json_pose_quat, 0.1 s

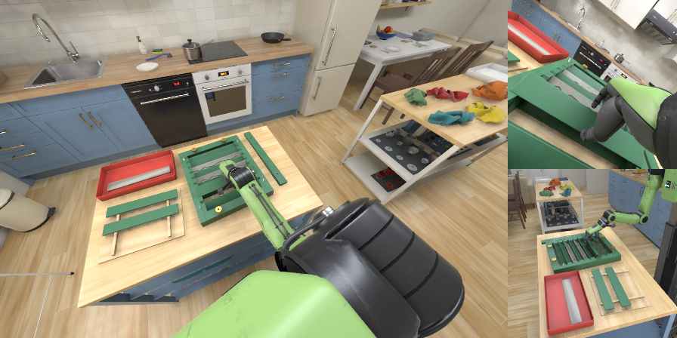R 554 -198 65, 24 -1 -97, 97 -11 24, 32, tips 15 14 124, 15 80 126, 6 43 74, -10 40 66. Base. Head -35 52. Camera 111 -43 704, 51 -35 -79, -57 -82 0
{"arm": {"position": [0.554, -0.198, 0.065], "rotation": [0.083, 0.740, 0.662, 0.088], "gripper": 0.032, "thumb": [0.015, 0.014, 0.124], "index": [0.015, 0.080, 0.126], "middle": [0.006, 0.043, 0.074], "ring": [-0.010, 0.040, 0.066]}, "base": [0.000, 0.000, 0.000], "head": [-0.609, 0.906]}

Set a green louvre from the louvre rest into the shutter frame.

{"arm": {"position": [0.552, -0.197, 0.064], "rotation": [0.087, 0.738, 0.662, 0.093]}, "head": [-0.608, 0.906]}
